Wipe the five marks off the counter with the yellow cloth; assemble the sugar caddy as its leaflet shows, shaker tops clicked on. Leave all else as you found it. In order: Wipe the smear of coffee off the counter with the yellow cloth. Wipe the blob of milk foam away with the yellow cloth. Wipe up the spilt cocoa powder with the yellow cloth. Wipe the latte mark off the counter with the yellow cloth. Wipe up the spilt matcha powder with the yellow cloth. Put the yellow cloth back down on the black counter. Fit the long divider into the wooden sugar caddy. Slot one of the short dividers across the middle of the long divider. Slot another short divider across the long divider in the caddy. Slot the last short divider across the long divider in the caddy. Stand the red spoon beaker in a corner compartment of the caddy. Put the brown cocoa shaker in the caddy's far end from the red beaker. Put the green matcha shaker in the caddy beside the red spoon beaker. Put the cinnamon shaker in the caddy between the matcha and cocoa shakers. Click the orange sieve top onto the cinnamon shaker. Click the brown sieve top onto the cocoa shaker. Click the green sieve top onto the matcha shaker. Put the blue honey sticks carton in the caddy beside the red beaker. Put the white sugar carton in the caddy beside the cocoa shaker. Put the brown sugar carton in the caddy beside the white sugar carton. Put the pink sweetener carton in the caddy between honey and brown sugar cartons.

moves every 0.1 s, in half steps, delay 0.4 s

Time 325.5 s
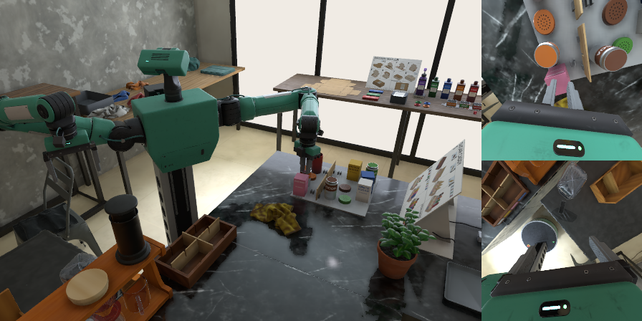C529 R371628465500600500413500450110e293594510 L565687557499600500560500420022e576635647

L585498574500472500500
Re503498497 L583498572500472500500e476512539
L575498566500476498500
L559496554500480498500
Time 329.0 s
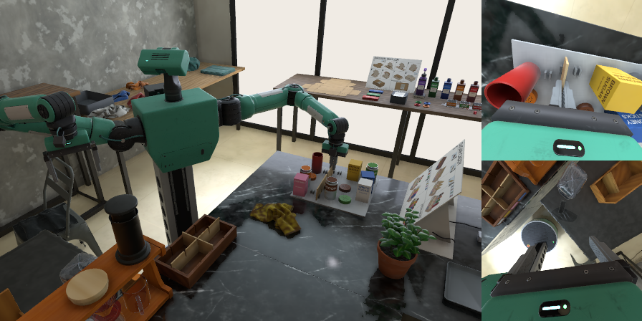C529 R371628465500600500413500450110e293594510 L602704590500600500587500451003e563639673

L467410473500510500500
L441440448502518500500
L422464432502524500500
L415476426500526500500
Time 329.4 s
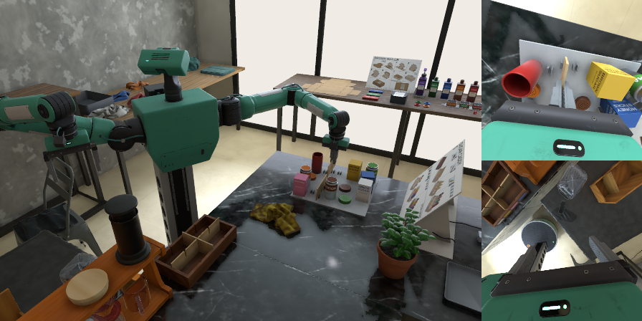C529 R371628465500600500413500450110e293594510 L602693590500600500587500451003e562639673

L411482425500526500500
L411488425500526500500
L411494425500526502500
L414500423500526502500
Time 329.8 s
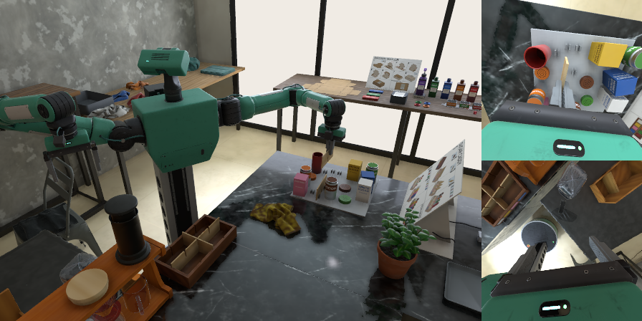C529 R371628465500600500413500450110e293594510 L592680580501600500582500442003e566638668

L414502423500526500500e530480419
L412502423498526500500e528478410
L412500423498526500500e525476405
L411502425500526500500
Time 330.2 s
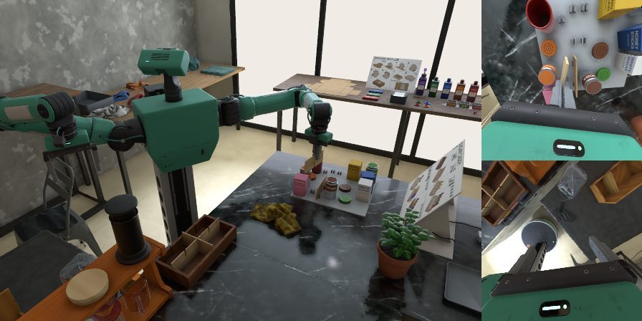C529 R371628465500600500413500450110e293594510 L574677564501600500569500428003e573636655

L413502425500526500500
L413504425500526502500
L414502423500526502500
L414502423500526500500e495484377
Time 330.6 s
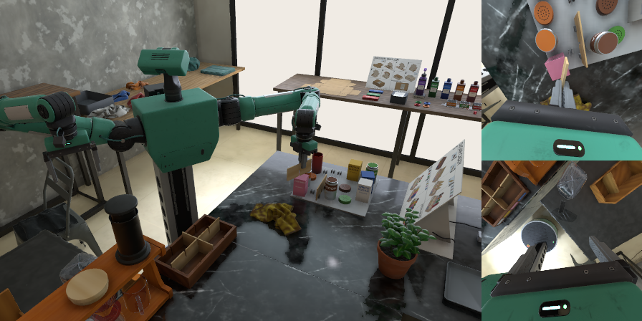C529 R371628465500600500413500450110e293594510 L556678548501600500555500416003e579632637

L414502423498526500500e486480379
L413500425498526500500
L413502425500526502500
L413500425500526502500
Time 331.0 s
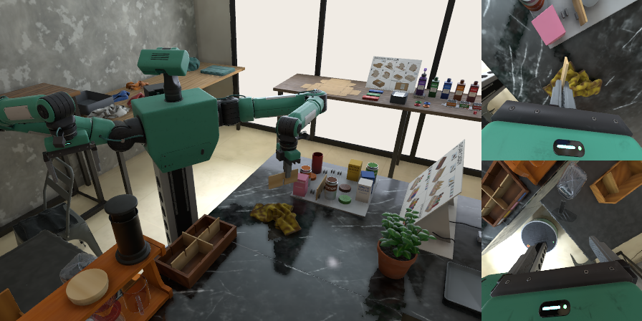C529 R371628465500600500413500450110e293594510 L538679531501600500538500407003e581629613

L415502426498526500500
L416502424498526500500e451496389
L414502423500526500500e446494394
L413502425500526500500e437496396
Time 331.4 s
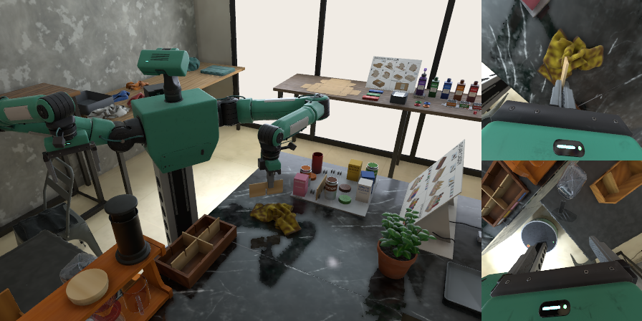C529 R371628465500600500413500450110e293595510 L520679515501600500520500402003e577626588

L415502426498526501500e435500406
L415502426498526501500
L415502426498526501500
L413502425498526500500
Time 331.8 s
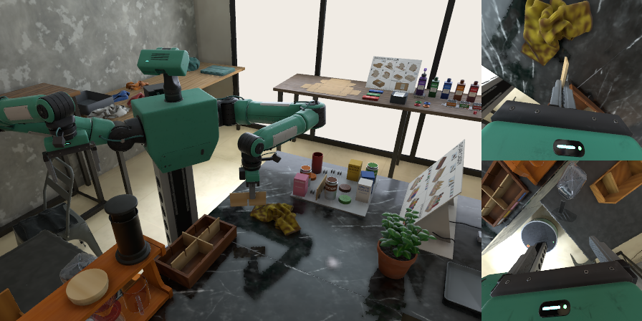C529 R371628465500600500413500450110e293594510 L502680498501600501501501400003e567625564

L414502423498526500500
L416500424500526500500
L416500424500526502500
L417500426498526501500
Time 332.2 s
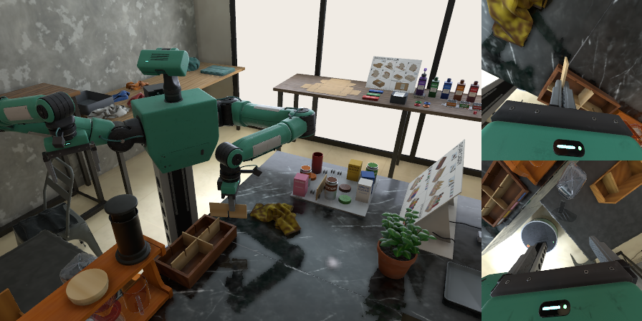C529 R371628465500600500413500450110e293595510 L485681482501600500482500402003e552625545

L419502429498526501500
L424504432498524500500
L446516452498516500500
L472526472498508500500
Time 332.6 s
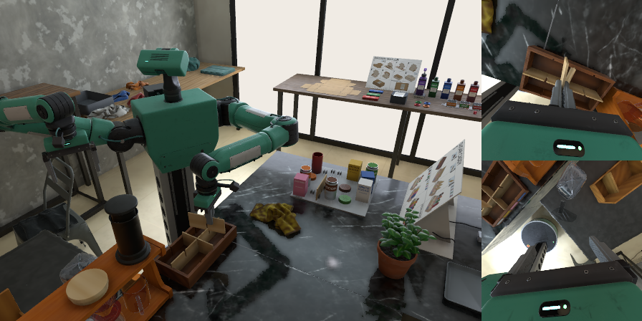C529 R371628464500600500413500450110e293594510 L467682466501600501464501407003e533626530

L492520490498504501500
hold
hold
hold
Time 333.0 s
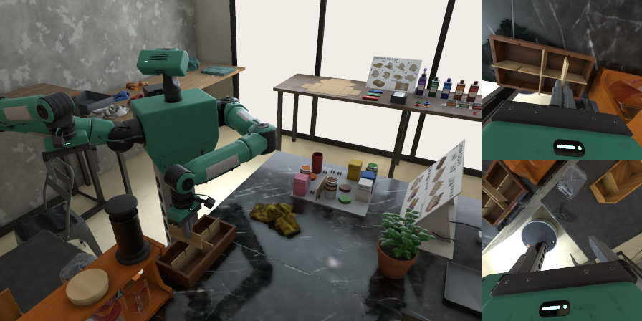C529 R371628464500600500413500450110e293594510 L451684452501600501449501414003e513628521

hold
hold
L503498505
L505498505
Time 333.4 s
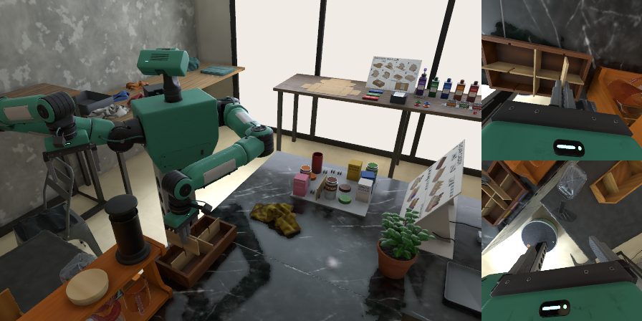C529 R371628465500600500413500450110e293594510 L450686450500600500448500415003e512630520

hold
hold
hold
L503504505
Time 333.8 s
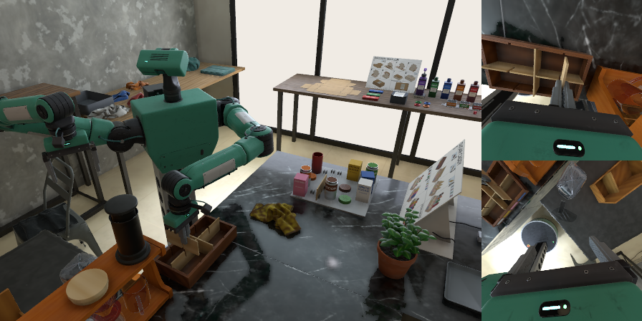C529 R371628464500600500413500450110e293594510 L450687450501600500448500415003e512630520

L505512505
L505516505
L503518505
L501520504
L501522502
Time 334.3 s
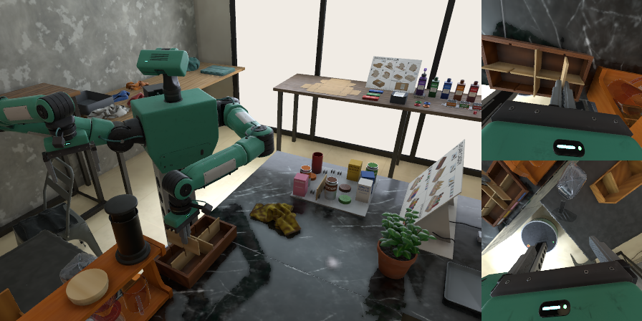C529 R371628465500600500413500450110e293594510 L450687451501600500448500415003e512630520

L501524502
L501522502
L499514504
L501506502
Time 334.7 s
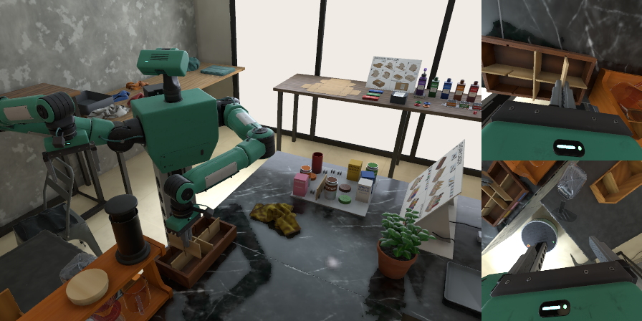C529 R371628465500600500413500450110e293594510 L451691451501600500448500415003e513632520

hold
hold
L501514502
L501530502
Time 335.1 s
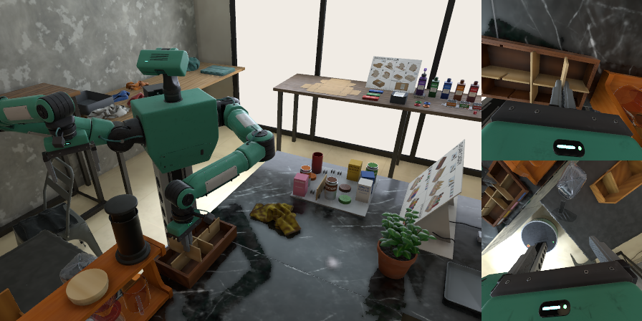C529 R371628465500600500413500450110e293594510 L451696451501600500448500415003e513635520

L501536502
L501530502
L501524504
L499516504
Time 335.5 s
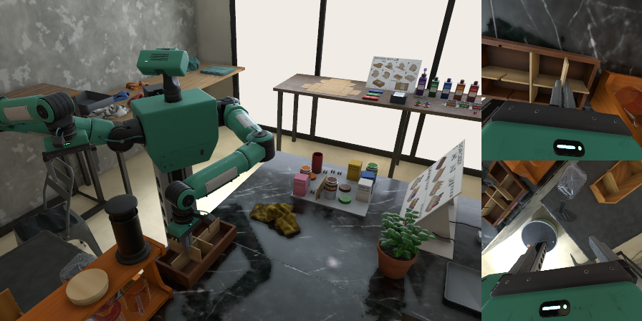C529 R371628465500600500413500450110e293594510 L451697451501600500448500415003e513635520

L501508504
hold
hold
hold
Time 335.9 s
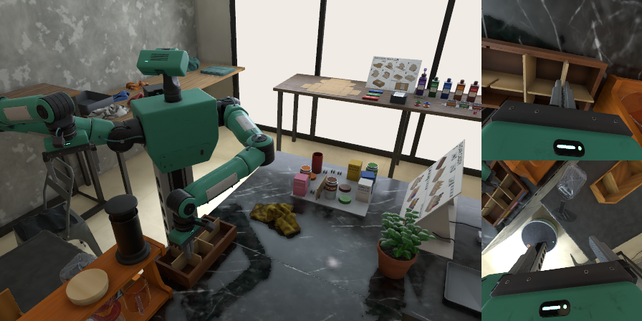C529 R371628464500600500413500450110e293594510 L451704451501600500448500415003e513639520

L500504502500500498512
hold
hold
hold
L501482504
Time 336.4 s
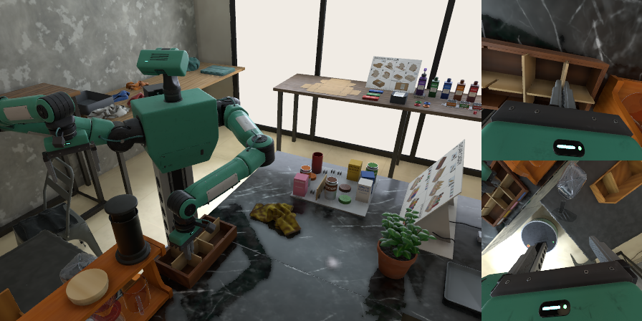C529 R371628465500600500413500450110e293594510 L451704451500600500448500415003e513640520

L503456505
L515436514498496500500
L537430534498488500500
L563446553500478500500
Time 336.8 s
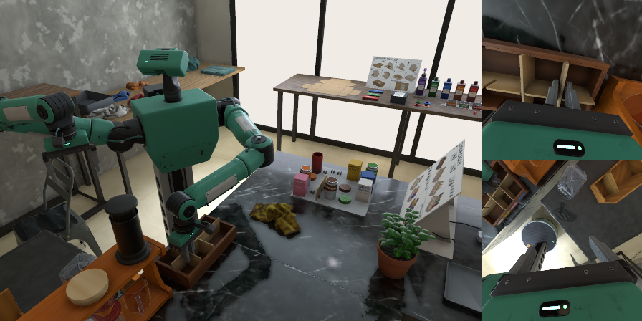C529 R371628464500600500413501450110e293594510 L451705451501600500448500415015e512640520

L583470566500472500500
L592490572502470500500
L593496574502468500500
L591496576500468500500
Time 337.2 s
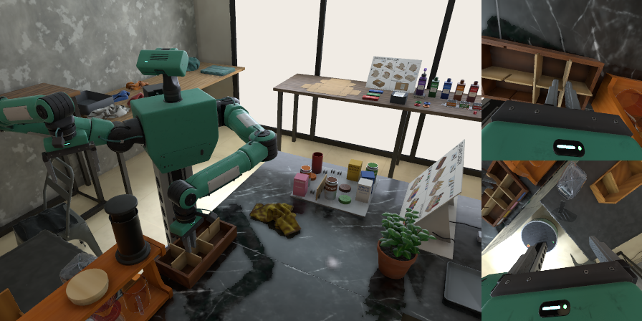C529 R371628464500600500413501450110e293594510 L454695454501600499451500413015e517634522

L591494576500468500500e588488571
L593494576502468500500
L593496576502468500500
L593496576500468500500
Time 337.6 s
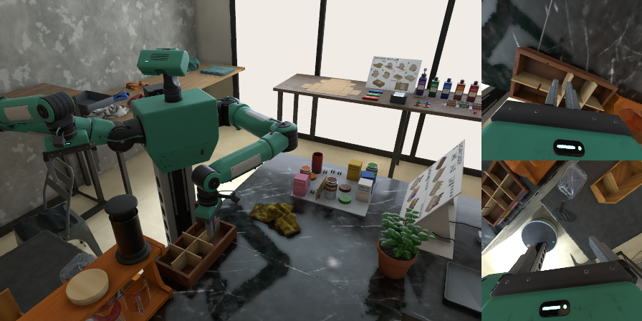C529 R371628465500600500413500450110e293594510 L472691467501600500470500404015e537631532

L593496574500468500500
L591496574502468500500
L589496573502470500500
L589494573500470500500
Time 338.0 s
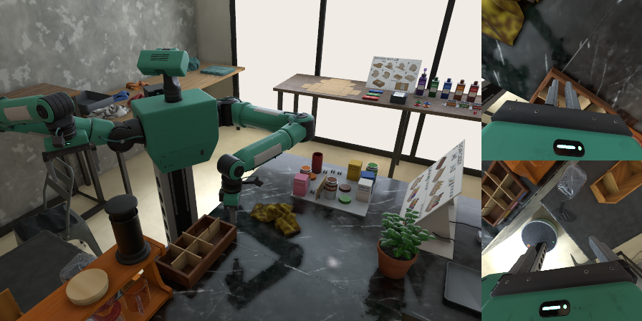C529 R371628465500600500413501450110e293595510 L490690482500600500493500400015e555629548

L591494574500470500500e545498602
L591496574500470500500e538496604
L591496574502468500500
L591496574502468500500
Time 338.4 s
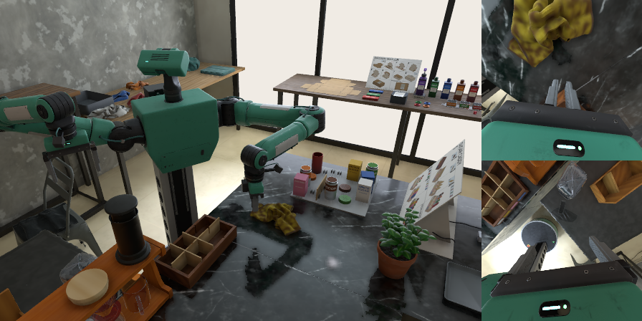C529 R371628465500600500413501450110e293595510 L509689497500600500516500401015e569630568

L590494571500470500500
L589494573500470498500
L589494573500468498500
L589494573500468500500
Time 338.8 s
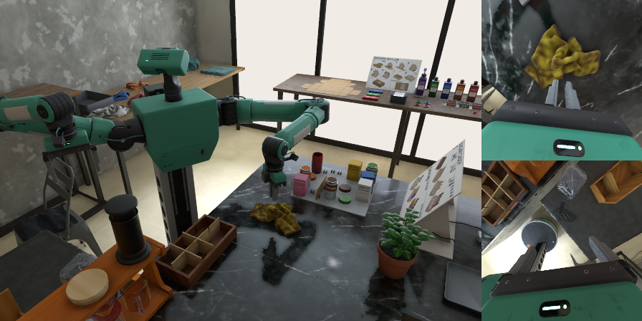C529 R371628465500600500413500450110e293595510 L528689512500600500537500407015e578630591

L591496574500470500500e495504598
L589496573500470500500e490500592
L590494571500468500500
L590494571500468500500
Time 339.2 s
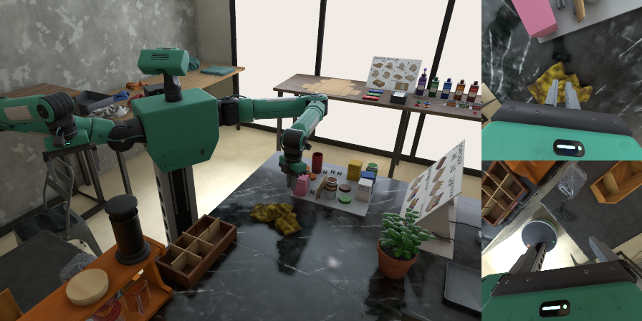C529 R371628465500600500413500450110e293595510 L547688527500600500557500418015e581632613

L590496571500470500500
L579496565500474500500
L561496552502478499500
L539496534500486498500
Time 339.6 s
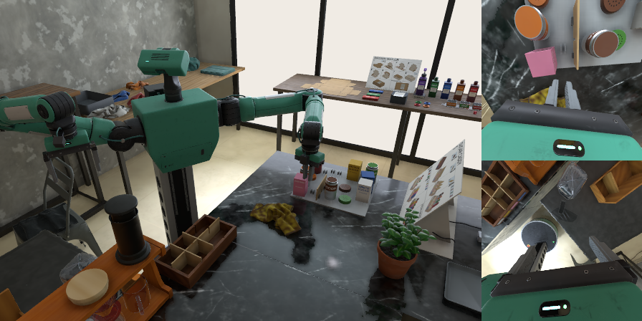C529 R371628465500600500413500450110e293595510 L565687542500600499574500433015e579633634

L517498514
L503498503500498500500
hold
hold
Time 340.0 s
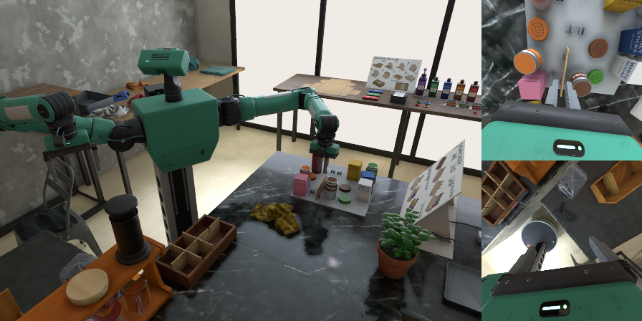C529 R371628465500600500413500450110e293595510 L582686555500600500586500448015e576635648

hold
hold
L496498501
hold
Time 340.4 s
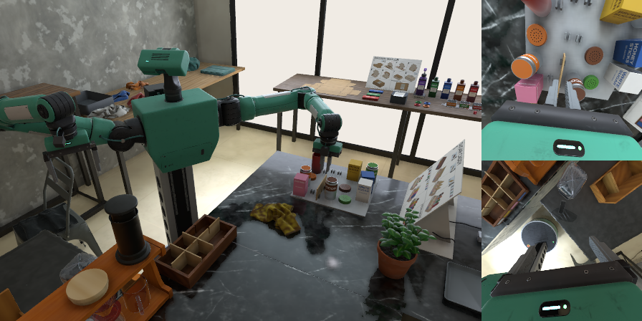C529 R371628465500600500413500450110e293594510 L584686557500600500587500451015e575635649

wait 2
L498520500
L498546500
L498566500
L498570500
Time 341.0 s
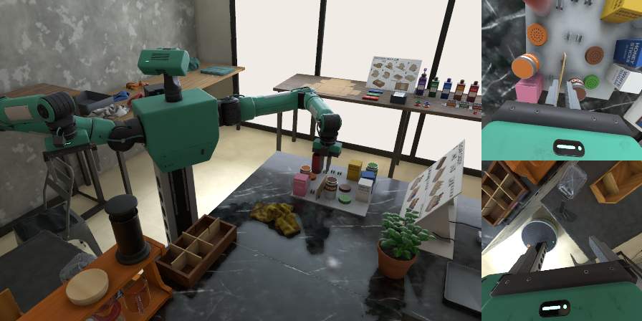C529 R371628465500600500413500450110e293594510 L584686557500600500587500451015e575635649

L498560501
L498544501
L500522502
hold
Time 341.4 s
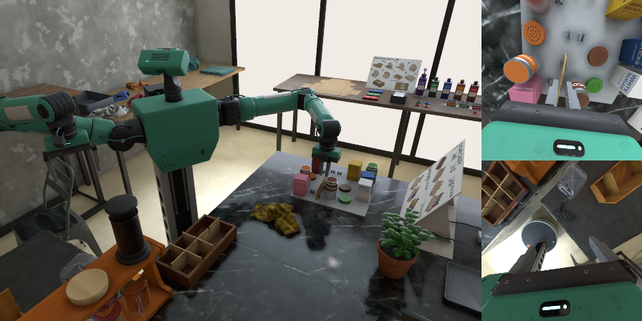C529 R371628465500600500413500450110e293594510 L584694557500600500587500451015e575636649

hold
L498498500500500500485
hold
hold
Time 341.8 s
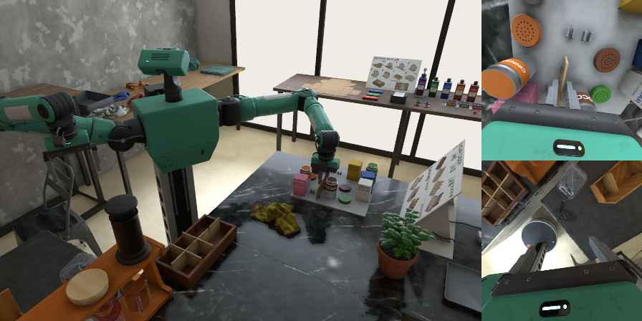C529 R371628465500600500413500450110e293595510 L584704557500600500587500451015e575638648

hold
hold
hold
L500472502
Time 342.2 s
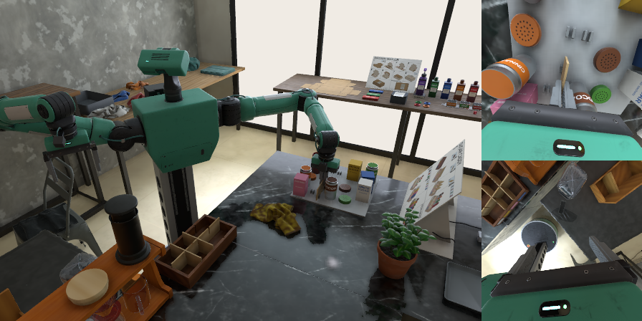C529 R371628465500600500413500450110e293595510 L584704556500600500587500451003e575638648

L498444501
L488416497500504498500
L476406490500508498500
L451418472500518500500e510480469
L428440456500528500500e514478450
L414456446500534500500e517478432
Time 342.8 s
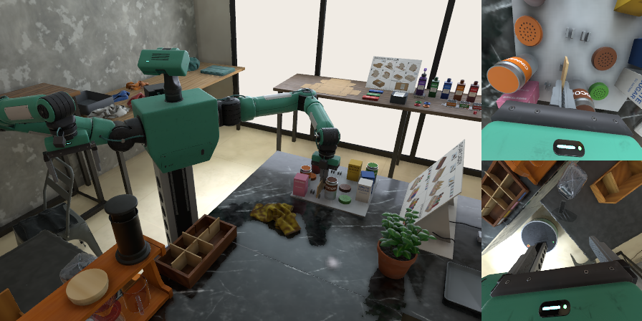C529 R371628465500600500413500450110e293594510 L584699556500600500587500451003e575637648

L411464443500534500500e516480426
L411474443500534500500
L409484443500536500500
L407494442500538502500
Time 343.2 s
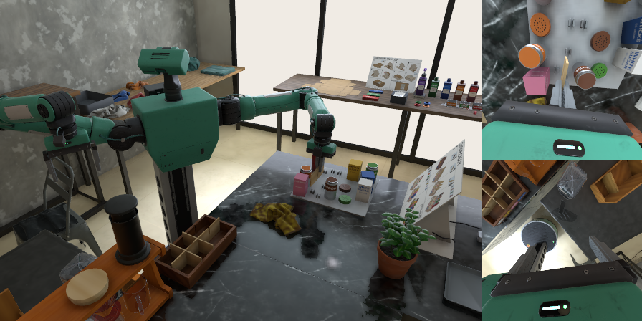C529 R371628465500600500413500450110e293594510 L575683551500600500581499441002e577634643

L407500442500536502500
L407504442500536500500e500488399
L407506442500536500500e495486396
L408504440500536500500e489488392
